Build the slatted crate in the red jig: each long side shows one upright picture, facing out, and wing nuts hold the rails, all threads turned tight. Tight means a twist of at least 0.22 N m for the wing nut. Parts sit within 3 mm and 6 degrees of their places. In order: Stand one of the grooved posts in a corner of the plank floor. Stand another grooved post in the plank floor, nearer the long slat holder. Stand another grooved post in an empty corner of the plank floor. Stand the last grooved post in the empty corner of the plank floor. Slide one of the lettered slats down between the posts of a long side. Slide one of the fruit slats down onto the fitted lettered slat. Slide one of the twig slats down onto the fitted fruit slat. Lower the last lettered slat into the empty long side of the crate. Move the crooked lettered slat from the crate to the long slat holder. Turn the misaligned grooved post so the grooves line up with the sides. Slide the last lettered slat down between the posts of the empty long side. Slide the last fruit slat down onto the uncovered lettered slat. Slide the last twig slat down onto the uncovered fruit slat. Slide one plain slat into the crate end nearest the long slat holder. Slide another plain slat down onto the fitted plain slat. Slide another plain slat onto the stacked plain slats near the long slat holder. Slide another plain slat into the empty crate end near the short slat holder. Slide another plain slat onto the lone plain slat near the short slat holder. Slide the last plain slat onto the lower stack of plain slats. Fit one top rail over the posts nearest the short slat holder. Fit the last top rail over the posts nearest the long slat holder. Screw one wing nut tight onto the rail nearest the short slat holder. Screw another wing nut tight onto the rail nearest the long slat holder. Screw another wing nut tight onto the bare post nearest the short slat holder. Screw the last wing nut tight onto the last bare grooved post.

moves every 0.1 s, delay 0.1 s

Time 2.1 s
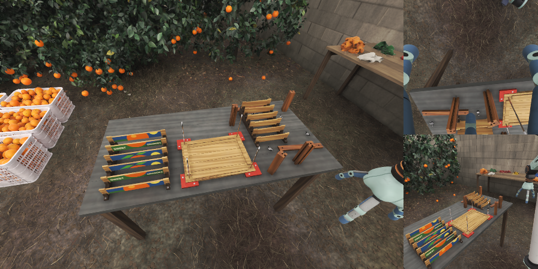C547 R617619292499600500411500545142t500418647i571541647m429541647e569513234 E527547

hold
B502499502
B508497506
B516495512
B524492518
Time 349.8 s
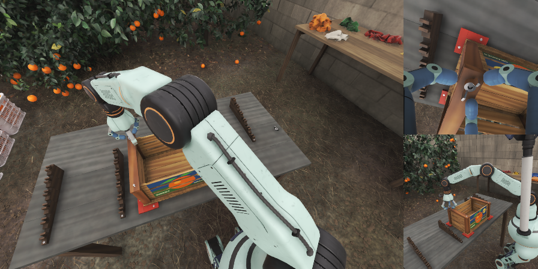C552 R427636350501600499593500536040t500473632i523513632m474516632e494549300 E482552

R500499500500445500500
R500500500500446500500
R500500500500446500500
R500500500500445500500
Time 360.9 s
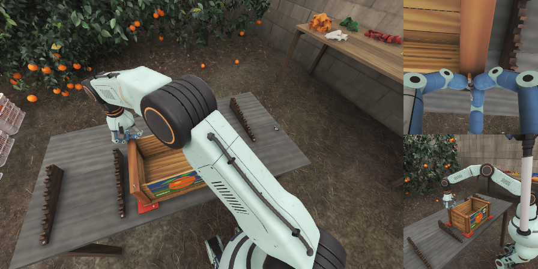C552 R427636350501600500405500532011t500486632i514505629m498512631e494549300 E482552

R500500499500534501500
hold
Rt500519484i478492482m511478481
R500500499500501500500m507479485
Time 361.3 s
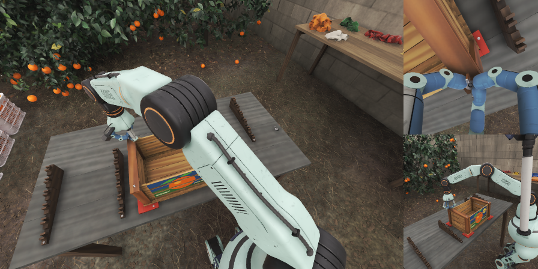C552 R427636350500600500425501566010t500486633i513504629m503510628e494549300 E482552

hold
Rt500520483i478492481m506478486
R500500499500502501500
R500500499500513501500
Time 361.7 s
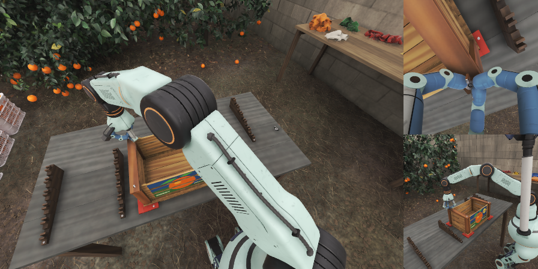C552 R427636350501600500425501566009t500486633i513504629m503510628e494548300 E482552

R500500500500524500500m505477486
R500500500500529500500
R500501500500529500500t501519483m504476487
R500501500500519501500
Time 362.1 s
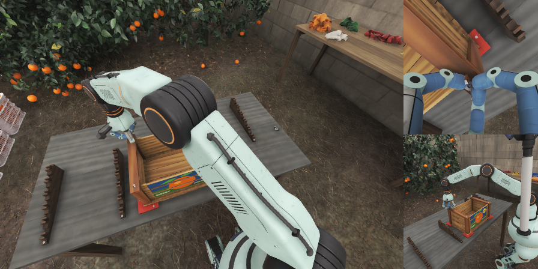C552 R427635350501600499447501585009t500487633i512504629m503510628e494549300 E482552

hold
Rt501520482i479493481m502475488
hold
Rt501516488i484494487m502481492
Rt500506496i494498496m502494498
Rt500499500i501500500m499500500
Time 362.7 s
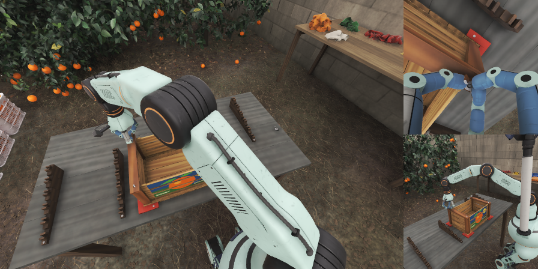C552 R427636350501600499460501592009t500486633i512504629m503510628e494549301 E482552

Rt500497500i503502500m497501500
Rt500495500i504503500m495501500
R500500500t500493500i504505502m485505502
Ri502504503m479502504
